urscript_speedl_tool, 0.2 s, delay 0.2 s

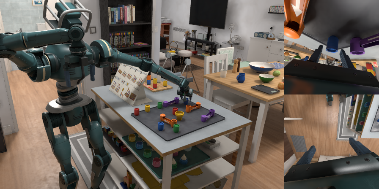R -265 348 1011, 0 100 0, 70 0 71, 110. L 347 725 1722, 24 76 60, -92 -1 38, 56. Base. Camera 779, 0 38 93, 100 -1 0

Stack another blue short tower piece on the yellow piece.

speedl(in_tool([0.000, 0.000, 0.000, 0.00, 0.00, 0.00]), a=5) # right
rq_move(0) # right
speedl(in_tool([0.013, 0.000, 0.014, 0.00, 0.00, 0.00]), a=5) # left
rq_move(124) # left
set_base([0.000, 0.000, 0.00])
